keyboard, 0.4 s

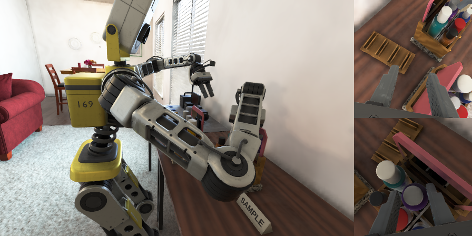R 274 256 618, 21 82 53, 93 0 -37, 38. L 173 168 870, 40 81 -43, -74 0 -68, 41. Base. Camera 473, 2 33 94, 100 -5 0

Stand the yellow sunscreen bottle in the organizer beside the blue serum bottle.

R> d28 r46 s54 i2 e6 l1 z11 L> a46 f43 w61 q5 j1 z27
